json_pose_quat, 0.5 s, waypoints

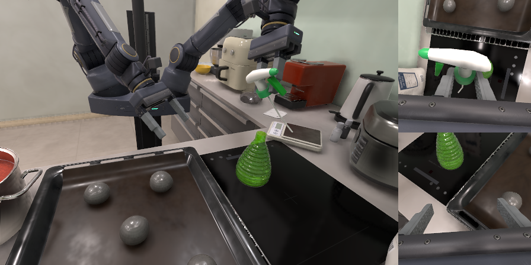R 555 134 121, 43 60 -67, 82 -58 0, 110. L 641 338 252, 44 -18 -88, -87 -33 -37, 34. Camera 1063 114 375, -86 16 -48, 15 99 6
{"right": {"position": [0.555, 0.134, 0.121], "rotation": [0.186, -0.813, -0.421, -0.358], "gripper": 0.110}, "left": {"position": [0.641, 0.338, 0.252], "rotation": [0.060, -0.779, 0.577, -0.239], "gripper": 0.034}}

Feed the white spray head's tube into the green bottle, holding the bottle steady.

{"right": {"position": [0.562, 0.244, 0.111], "rotation": [0.151, -0.803, -0.298, -0.494]}, "left": {"position": [0.595, 0.365, 0.282], "rotation": [-0.043, -0.831, 0.451, -0.324], "gripper": 0.027}}
